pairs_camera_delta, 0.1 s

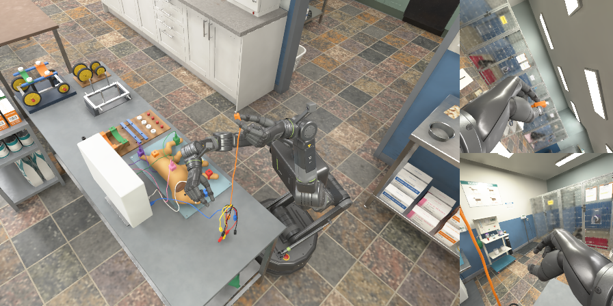R -78 178 1181, 57 82 1, -45 32 -83, 15, tips 15 26 124, 15 68 127, 7 44 74, -10 41 64, -21 40 58. L 32 -97 911, -90 -43 -9, 29 -72 63, 0, tips 14 -38 124, 16 -60 126, 7 -45 63, -10 -43 56, -22 -42 51. Base. Camera 1446, 5 -65 -76

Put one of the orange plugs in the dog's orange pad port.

R: position x=-14 y=+25 z=+44 rotation rx=+6.5 ry=+1.6 rz=+0.4 grip=+3 thumb thumb_x=+0 thumb_y=-2 thumb_z=+0 index index_x=-1 index_y=+3 index_z=-1 middle middle_x=+0 middle_y=+0 middle_z=+0 ring ring_x=+0 ring_y=+0 ring_z=+1 little little_x=+0 little_y=+0 little_z=+0 | L: position x=-1 y=-1 z=+0 rotation rx=-0.1 ry=+0.1 rz=+0.0 thumb thumb_x=+4 thumb_y=-25 thumb_z=-11 index index_x=+5 index_y=+26 index_z=-12 middle middle_x=+0 middle_y=+0 middle_z=+0 ring ring_x=+0 ring_y=+0 ring_z=+0 little little_x=+0 little_y=+0 little_z=+0 | base forward=+0 left=+0 turn_left=+0.0
